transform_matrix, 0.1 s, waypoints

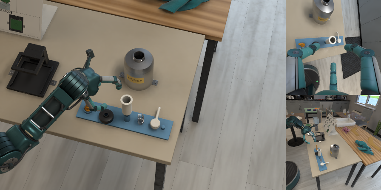R 468 -399 1004, 26 -51 -82, -76 -63 16, 74, tips 0 -50 153, 37 22 153, -37 22 153. Base. Camera -363 -507 2275, 54 -1 -84, 1 -100 1
matrix: 0.598 -0.760 0.255 0.468 -0.582 -0.630 -0.515 -0.399 0.552 0.159 -0.819 1.004; gripper: 0.074; thumb: 0.000 -0.050 0.153; index: 0.037 0.022 0.153; middle: -0.037 0.022 0.153
base: 0.000 0.000 0.000

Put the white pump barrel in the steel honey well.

matrix: 0.690 -0.633 0.350 0.468 -0.389 -0.732 -0.559 -0.414 0.611 0.249 -0.752 0.993; gripper: 0.053; thumb: 0.000 -0.038 0.151; index: 0.022 0.013 0.149; middle: -0.022 0.013 0.149
